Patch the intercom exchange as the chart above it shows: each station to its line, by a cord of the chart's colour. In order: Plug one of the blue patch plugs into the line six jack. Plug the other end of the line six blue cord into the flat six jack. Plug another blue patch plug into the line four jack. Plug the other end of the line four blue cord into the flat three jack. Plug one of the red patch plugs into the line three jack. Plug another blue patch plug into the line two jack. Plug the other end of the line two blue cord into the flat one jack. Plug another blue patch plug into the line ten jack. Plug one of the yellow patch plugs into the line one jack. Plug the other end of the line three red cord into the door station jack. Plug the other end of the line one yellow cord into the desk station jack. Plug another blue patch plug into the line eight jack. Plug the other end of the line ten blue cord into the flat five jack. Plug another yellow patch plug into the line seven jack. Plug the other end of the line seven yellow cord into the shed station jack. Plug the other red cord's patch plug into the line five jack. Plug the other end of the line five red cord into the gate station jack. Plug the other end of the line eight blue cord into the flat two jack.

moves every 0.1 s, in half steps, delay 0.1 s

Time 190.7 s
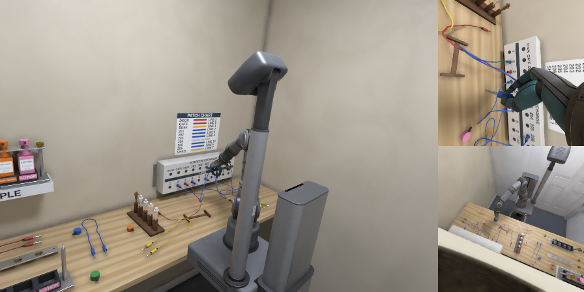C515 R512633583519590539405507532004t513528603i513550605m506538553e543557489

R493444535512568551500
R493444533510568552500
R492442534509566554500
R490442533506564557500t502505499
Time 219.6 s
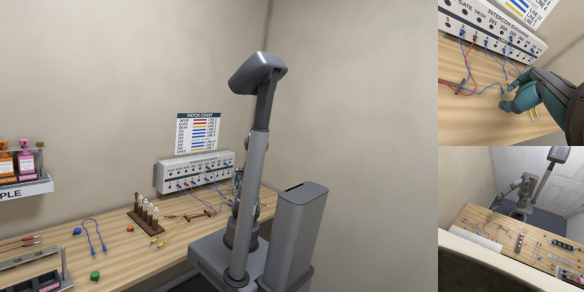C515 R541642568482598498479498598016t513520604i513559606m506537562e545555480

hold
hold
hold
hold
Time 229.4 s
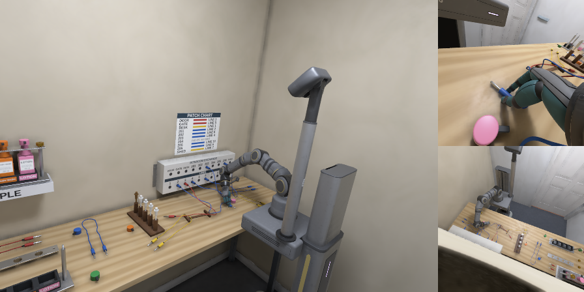C515 R538691605539591484464499407003t513530605i513553607m506537562e572604594

hold
Rm500500497
Rt502514495i497481492
Rt503513495i496481492m500500497
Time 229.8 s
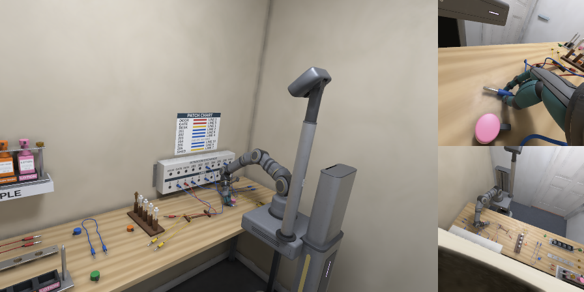C515 R539691605539591485464500407000t512532603i520551606m506537559e572604594

hold
Rt505514495i502481493m500500498
hold
R501494501m500500498
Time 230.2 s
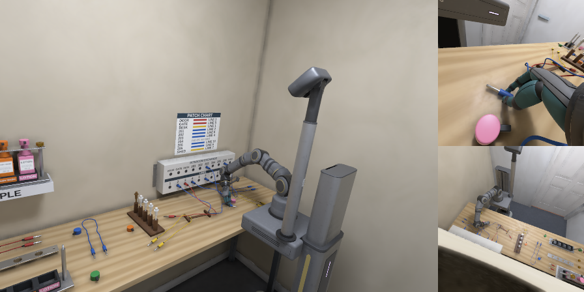C515 R539691605539591485464500407001t512531604i516551606m506537556e572604593

R501474501i497481492
R501452501503510503500
R499436504507526510500t505510497i497486495m500501499
R497430506513544515500t503507498i501492497
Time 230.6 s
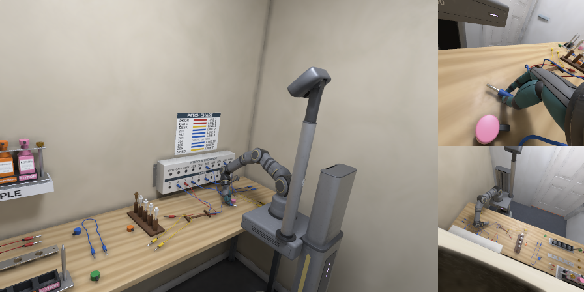C515 R539689606539591485463500407001t513530604i513550606m506537554e572602593

R496432510519558518500
R495434511522568518500t500509497
R493438513522574518500
R493440513522578518500
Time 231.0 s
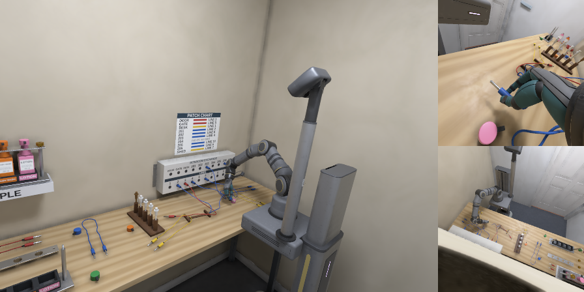C515 R538679607527595484440504420003t515529604i513551606m506538553e581588591

R492444514521578515500
R492446514523578514500
R489448514521578512500
R489450514521578512500
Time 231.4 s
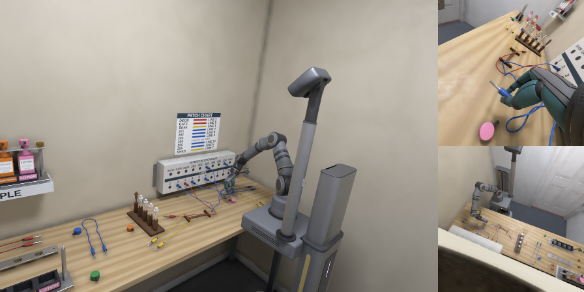C515 R536670609513598488413505452003t515529604i513551606m506538553e590574583

R488450516521580512500t500508498
R488450516523580511500
R486450517521580510500
R486450517520578511500
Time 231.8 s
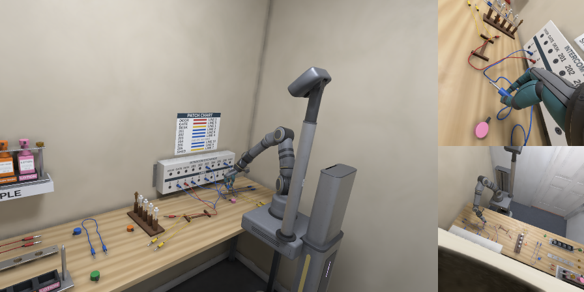C515 R533662611503600496400503492003t514529604i513551606m506538553e595564572

R486450517519578512500
R485448519517580514500
R485448519514580514500
R486454517513570513500
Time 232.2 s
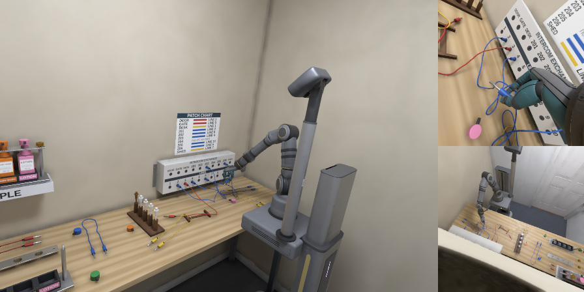C515 R531654614497600506406495534003t514529605i513551606m506538553e596558559

R490464513507552510500
R492476509504534507500
R493482507503524506500e485496475
R493484507503518506500e484498476
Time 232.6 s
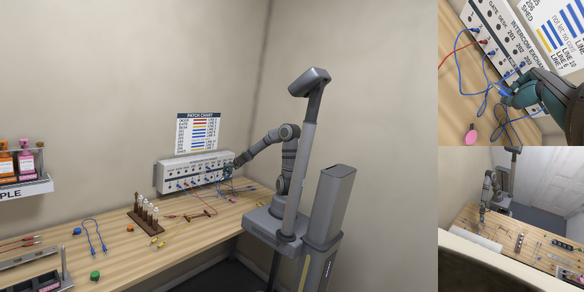C515 R529648616495599513422488562003t514529605i513551606m506538553e595556552

R494486506501518504500t499508497e481498476
R494486506501518504500e481498476
R494486506503518503500e484498479
R494484506504516504500e490500482
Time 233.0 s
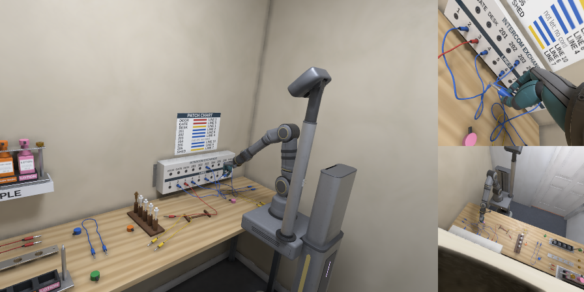C515 R528646617493599514429485569003t513529604i513551606m506538553e593555548

R493480507503524506500
R487468510503540511500
R482454513500558517500
R478444512499570521500
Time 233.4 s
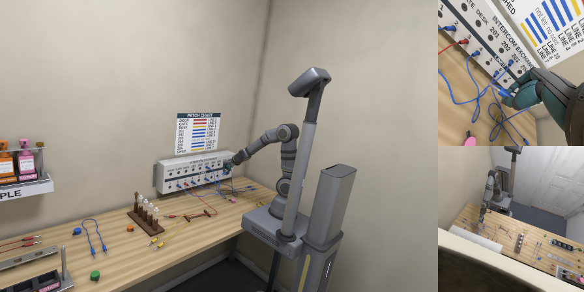C515 R527643619492598517439482577003t512529604i513551606m506538553e591555546

R472440506498576526500
R465438499496576530500
R457440487492576531500t502509497i501490497
R450448465489574531500t502511497i502489497
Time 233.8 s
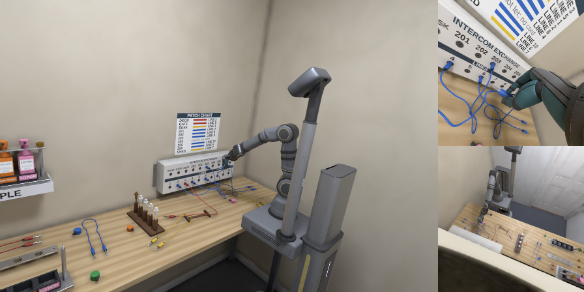C515 R522634620487597520475477594003t512529604i513551606m506538553e591555544

R441462443485574530500t502512496i502487496
R429482418482574530500t502514496i502485495
R418512409481576526500t503515495i503484494
R407550424481578520500t503517494i503482493
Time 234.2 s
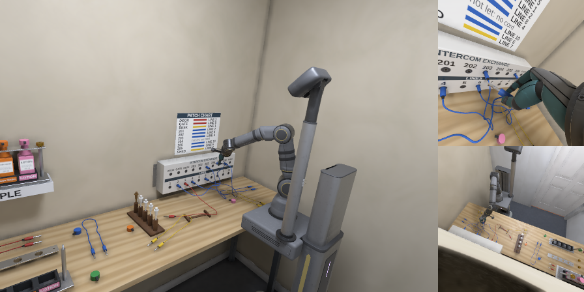C515 R514627613479595521517483597002t513530604i513551606m506538553e585556544

R400580456485576516500e353576511
R402592497489572514500e350596520
R409586528495562517500
R423566548499546516500
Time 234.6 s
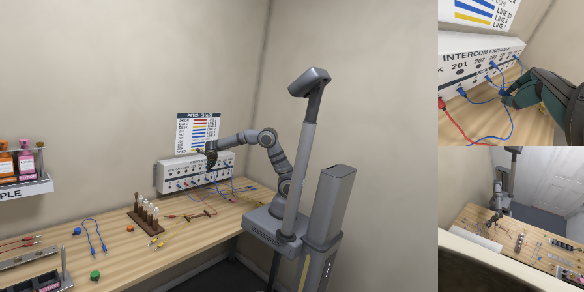C515 R499637604478595521556495583002t513530604i513551606m506538553e565566546

R439548552502530513500
R453530546
R467518535
hold
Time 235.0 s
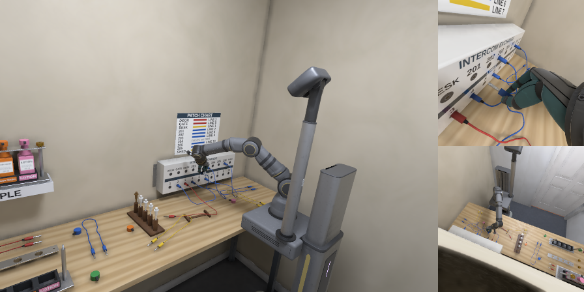C515 R488646611476594526573499569002t513530604i513551606m506538553e551580551

Rt502515494i503484494
Rt501510497i502489497m500500499
Rt501508498i501491498
Rm499500500
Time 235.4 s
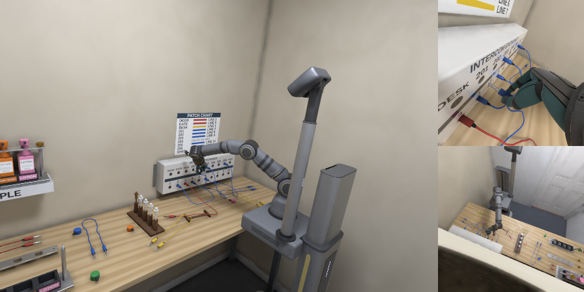C515 R485647614476593526573500568002t513530604i513551606m506538553e549584552

Ri501491497m500500501
hold
hold
R503498503
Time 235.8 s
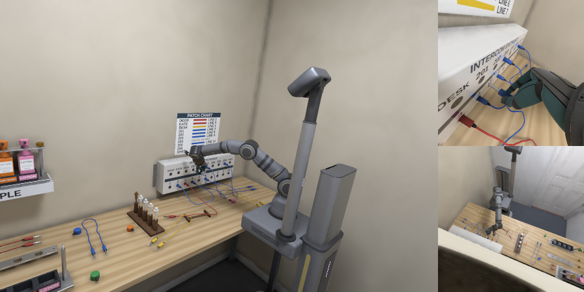C515 R485647614476593526573500568003t513529605i513551606m506538553e549584552

hold
hold
hold
R500500506500494503500
R497500509501488504500
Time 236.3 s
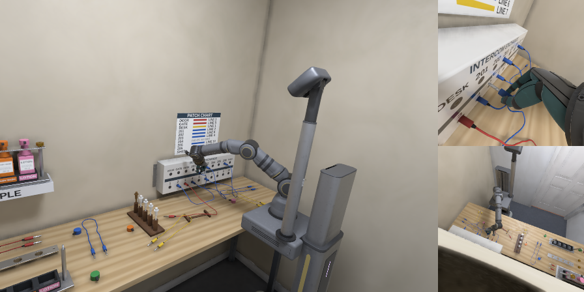C515 R485647614476593526573500569003t513529605i513551606m506538553e549583552

R497500511503484506500
R496500513506482506500
R493500513
R490500513503492503500
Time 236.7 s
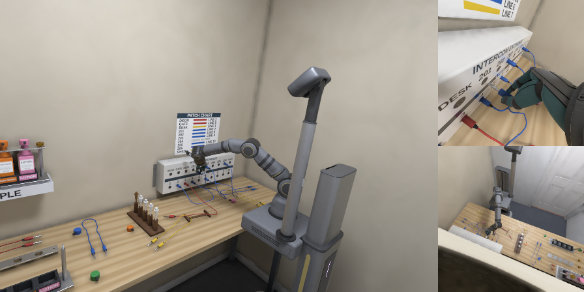C515 R484647616471592526567500574003t513529605i513551606m506538553e551581552

R489498514
R488498516
R489498514
R492500511
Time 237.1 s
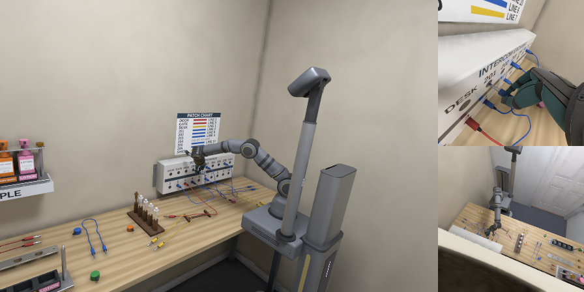C515 R482647618470592526565500576003t513529605i513551606m506538553e550582553

R493500510
R494500509
R496498507
R496498507
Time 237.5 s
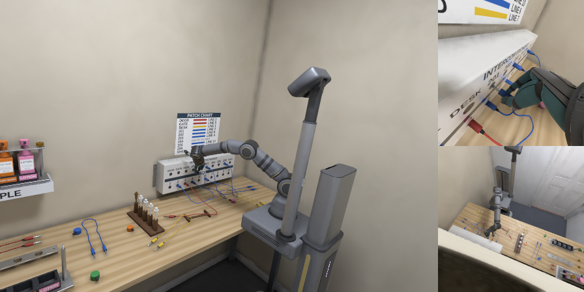C515 R481647619470592526565500576003t513529605i513551606m506538553e549584554

R494498509t502510497i502489497
R494500509t502512496i502488496
R493498510t503513495i502486495
R493498510t504515494i503484494
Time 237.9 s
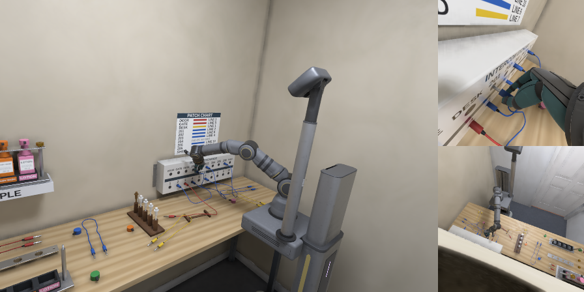C515 R481647619470592526566500576002t511530604i513551606m506538553e549585555

Rt504516494i503483494
R494500509i503482494m500500499
Ri503482493
hold
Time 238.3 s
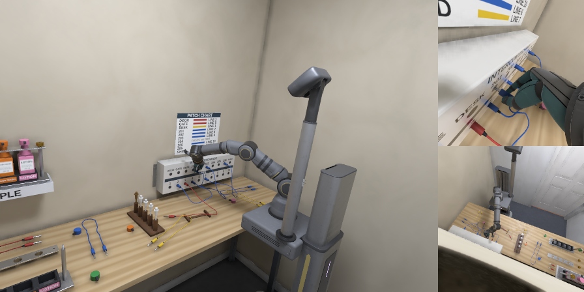C515 R480647620470592526566500576002t512530604i513551606m506538553e548586555

hold
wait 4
R500500503
hold
hold
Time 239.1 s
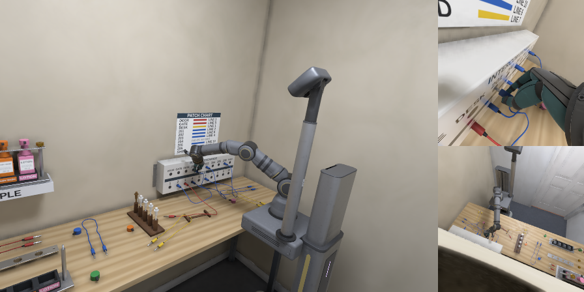C515 R480647620470592526566500576002t512530604i513551606m506538552e548586555

hold
Rt503513495i503486495
Rt501505499i501495499
R499498501t500499500i500501500
Rt500499500
Rt500498500i499501500
Rt500498500i499502500
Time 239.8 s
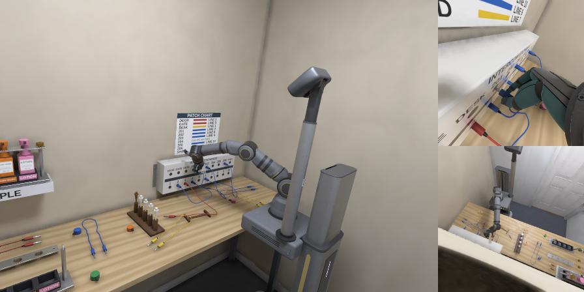C515 R480647620470592526565500576005t512528604i513553606m506538552e548586555

Rt501495500i500505499m500500501
Rt501493500i500507499m500499504
Ri500505499m500497505
Ri500502500m500499506
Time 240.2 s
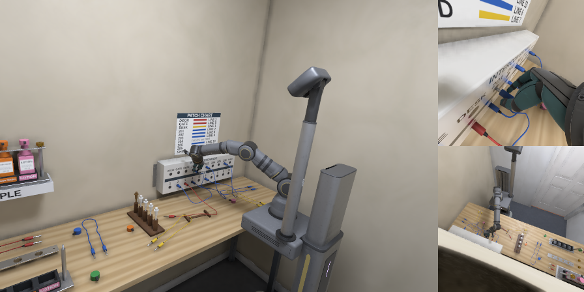C515 R480647620470592526565500576011t513523604i513557606m506537554e548586555

R503500500501500501500m499500505
R508502494509504508500m499501504
R515502487517508520500
R521504481526510528500i500499500m500500502
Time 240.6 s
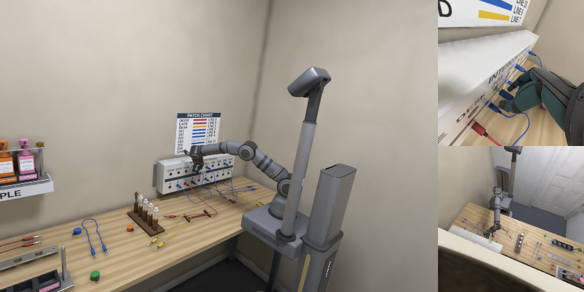C515 R480647620469591527566500575015t513520604i513559606m505536560e549586555

R522506480530512532500
R522506480532512533500
R520506483529512533500
R514504488523508525500
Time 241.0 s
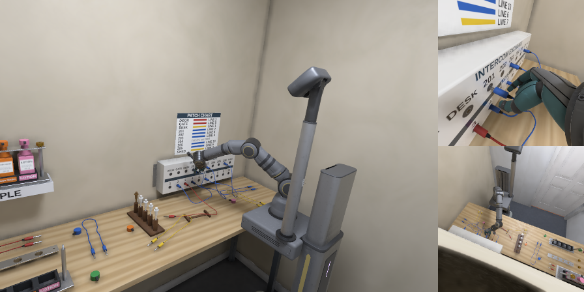C515 R482647618458580542570499571015t513520604i513559606m505536562e551580548

R508502494
hold
hold
hold
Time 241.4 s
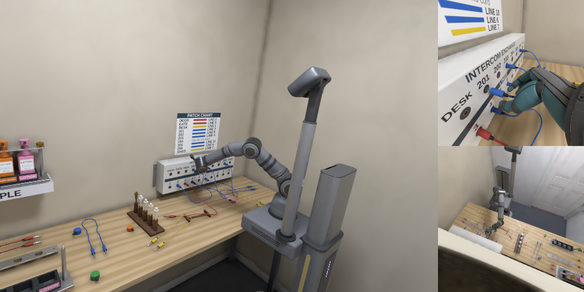C515 R484648616451571551572500569015t513520604i513559606m505536562e551579544

hold
Rt500502500i500497500
Rt500505500i500494500
R501500501i500494500
Rt500504500i501494500
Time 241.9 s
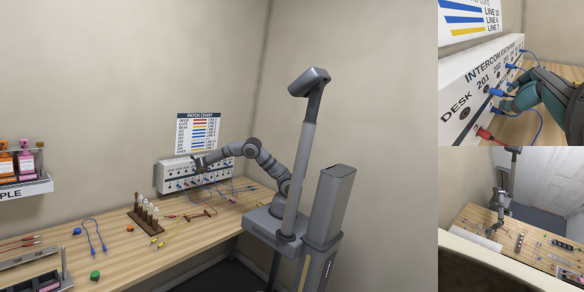C515 R484648616451571551573500569012t513522604i513556606m505536562e551579543

Rt500504500i501494500
Rt500504500i501494500
Rt499504500i500494500
Rt499504500i500494499
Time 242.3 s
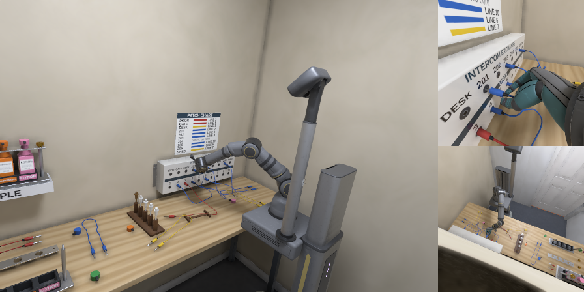C515 R484648616451571551573500569003t513527604i514549606m505536562e551579543

Rt500505500i501494499
Rt500503500i500498500
Rt501506498i501492497
Rt501512495i502485494m500500498
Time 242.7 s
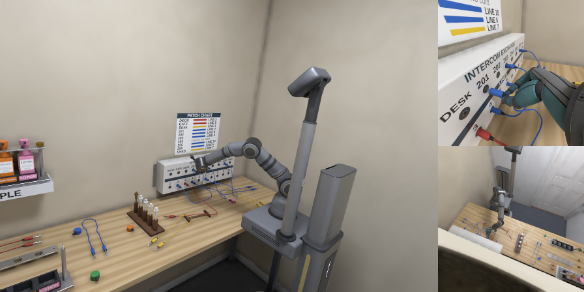C515 R484648616451571551573500569000t512530605i514546606m505536562e551579543

Rt502519492i504479490m500500497
R497498506i504480491
R492498511t502518493m500500497
R486498517
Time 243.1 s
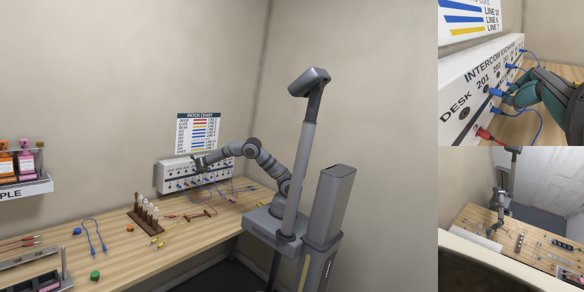C515 R484648616451571551573500569000t513532604i514544606m505536560e551579543

R482498522m500500497
R478498526
R475496529
R472496529m500500497
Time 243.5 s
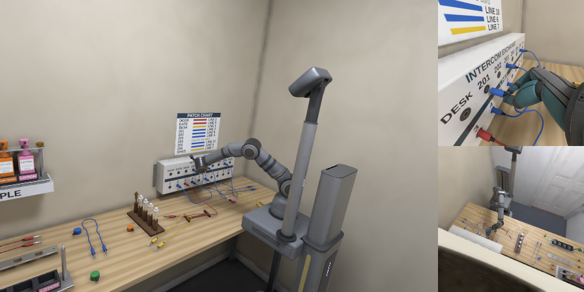C515 R483648617452571551573500568000t510533604i514543605m505536556e550580545

R474494527
hold
hold
Rm500501499
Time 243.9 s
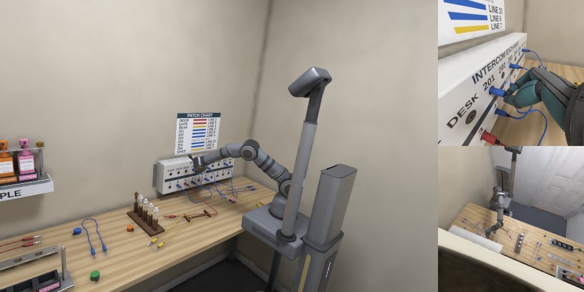C515 R481649619452571551573500568000t510534603i514543605m505536554e549582546

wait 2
R496492504t504513495i503484493
R503492497t503503498i501495497m500500503
R506494494t502491501i499509500m500501506
R507492493t503487501i499515500m500500507
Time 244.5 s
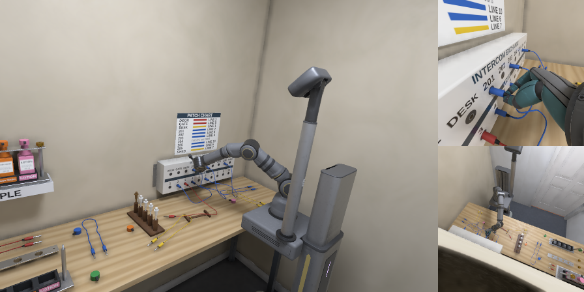C515 R481649619452571551573500568000t511533603i514544605m505537555e549582546

R510486493t502486501i499516500m500499506
R515482490t501492500i500510500
R529476481t500497500i500503500m500500502e522468480
R548472474499496499500m500500501e538452472
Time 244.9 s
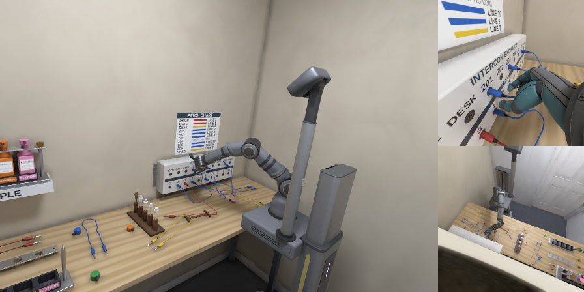C515 R483646618451571551572500569016t513520604i513560605m505536562e550579545

R579472473499490496500
R609476483500482492500
R634484502498474487500
R650494523497468486500
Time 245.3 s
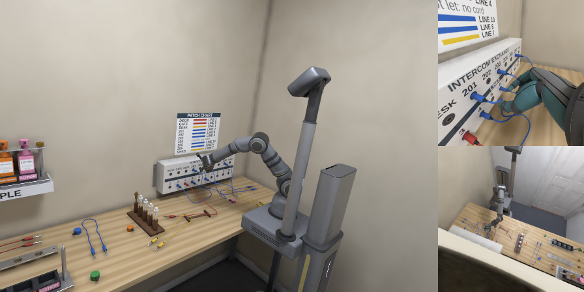C515 R494642614450572549568498573016t513520604i513559605m505536562e558570541

R655504541497464483500
R658512552495460482500
R657516560495456479500
R651518560495452479500
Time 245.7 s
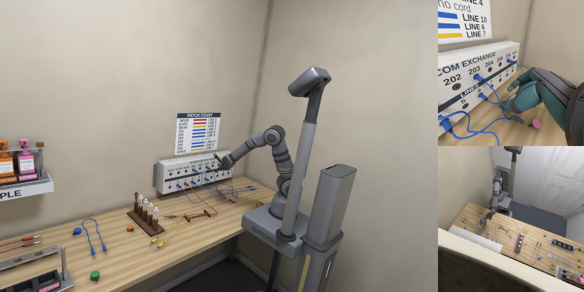C515 R518642620448576538552494585016t513520604i513559605m505536562e575560542

R635518556495456479500
R615518550495460482500
R598518548497464483500
R587518548498468484500
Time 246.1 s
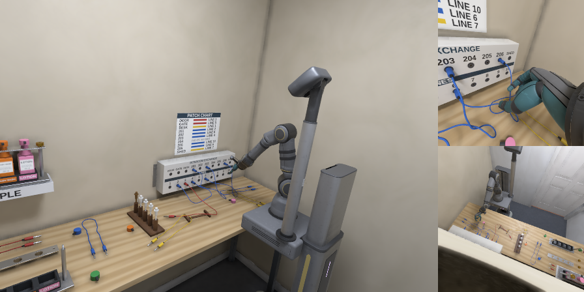C515 R538645628448582524531491595016t513520604i513559605m505536562e588556545

R579518548498470484500
R574520550497470486500
R570520551497470486500
R575526558497468486500
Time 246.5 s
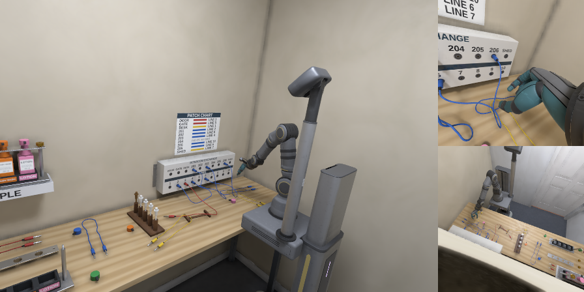C515 R550648635451586516514490599016t513520604i513559605m505536562e591556550

R578530567497466486500
R583536575497462483500
R591544590495458482500
R598552600495454479500
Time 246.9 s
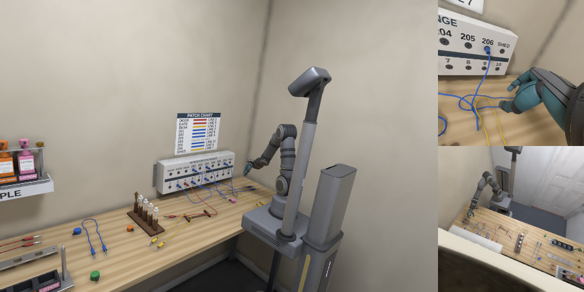C515 R562652645456590506495491599016t513520604i513559605m505536562e594558560

R604558609495454479500
R607560611495454479500
R605562613497456480500
R602564610497460480500
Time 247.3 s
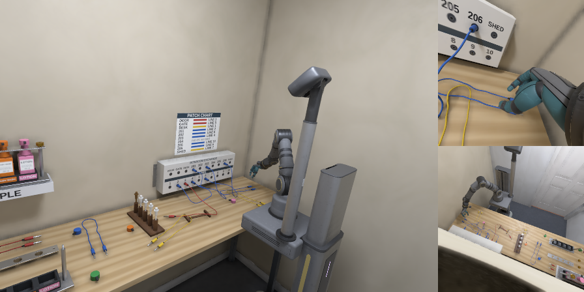C515 R578660662466594495470494595016t513520604i513559605m505536562e596568578

R591570602498466484500
R576574588498472487500
R549576564500480492500
R528572541501486493500
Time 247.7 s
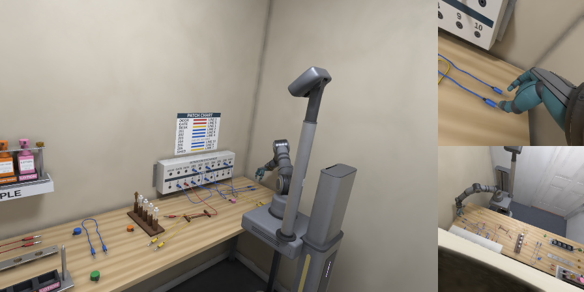C515 R592671677475596487453500588016t513520604i513559605m505536562e600586594

R505560518
R494546506
hold
hold
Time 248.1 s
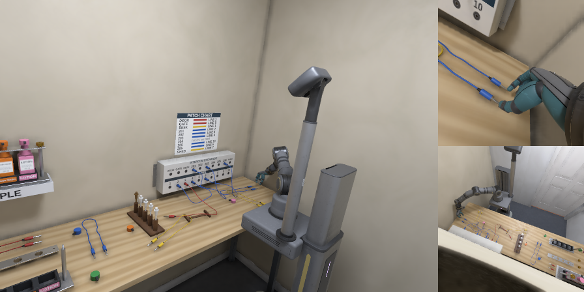C515 R594681680478597487449500586016t513520604i513559605m505536562e602598599

R497504500500500500500
R499500499
hold
hold
R489508492
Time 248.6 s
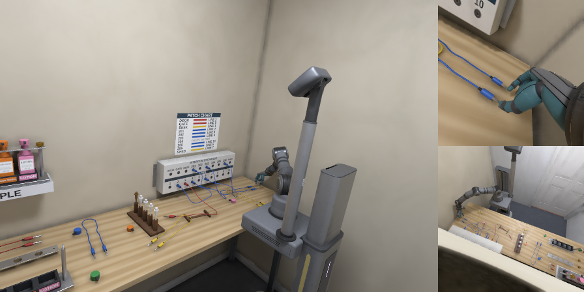C515 R593682680478597487449500586016t513520604i513559605m505536562e602599600

R477520486500502500500
R466532481
R463540478
R466540481
